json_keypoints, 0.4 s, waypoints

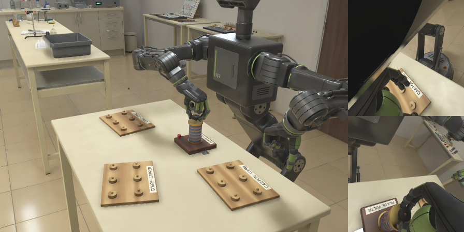R 302 114 119, 0 0 -100, -66 75 0, 23, tips 14 28 124, 24 66 125, 6 67 125, -10 40 64, -21 39 58. L 266 517 136, 0 0 -100, 35 94 0, 55, tips 15 -12 124, 24 -81 125, 7 -82 126, -9 -40 66, -21 -39 59. Base. Camera 907 1089 605, -43 -81 -39, -89 46 0
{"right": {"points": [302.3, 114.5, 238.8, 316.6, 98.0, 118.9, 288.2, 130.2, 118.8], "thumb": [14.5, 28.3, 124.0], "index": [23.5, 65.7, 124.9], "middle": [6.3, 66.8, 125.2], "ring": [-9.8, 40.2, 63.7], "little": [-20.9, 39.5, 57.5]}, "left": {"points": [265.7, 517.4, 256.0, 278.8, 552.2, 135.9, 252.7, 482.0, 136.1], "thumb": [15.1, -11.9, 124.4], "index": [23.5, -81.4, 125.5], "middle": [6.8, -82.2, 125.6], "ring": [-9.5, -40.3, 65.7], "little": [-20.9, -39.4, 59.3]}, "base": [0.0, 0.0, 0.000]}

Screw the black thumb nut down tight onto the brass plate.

{"right": {"points": [302.5, 115.5, 238.8, 303.0, 101.9, 118.8, 303.6, 129.8, 118.9], "thumb": [16.5, 38.7, 121.0], "index": [23.1, 60.3, 123.4], "middle": [6.4, 59.5, 122.7], "ring": [-9.7, 40.2, 58.8], "little": [-20.6, 40.0, 54.0]}, "left": {"points": [265.9, 516.9, 256.4, 279.1, 551.8, 136.3, 252.8, 481.3, 136.5], "thumb": [15.2, -11.3, 124.4], "index": [23.5, -80.4, 125.5], "middle": [6.7, -82.6, 125.6], "ring": [-9.5, -40.3, 65.2], "little": [-21.6, -39.4, 59.7]}, "base": [-0.2, 0.3, 0.000]}
